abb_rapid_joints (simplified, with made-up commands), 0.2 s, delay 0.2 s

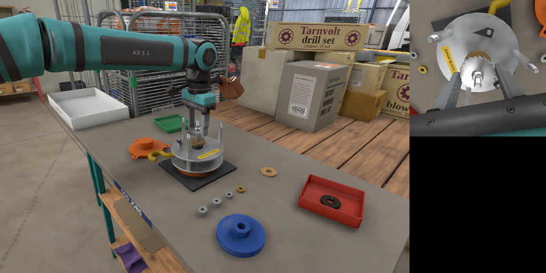R joints 0 5 91 0 84 1, 713 5 147, 0 0 -100, 2 100 0, 56. Base. Camera 260 -521 454, 61 66 -43, 74 -67 2
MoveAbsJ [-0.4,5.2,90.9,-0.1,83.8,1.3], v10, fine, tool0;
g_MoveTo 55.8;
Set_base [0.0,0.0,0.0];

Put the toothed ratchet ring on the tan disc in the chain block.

MoveAbsJ [-0.5,5.4,93.8,-0.1,80.7,1.4], v60, fine, tool0;
g_MoveTo 49.8;
Set_base [-0.1,0.0,0.0];
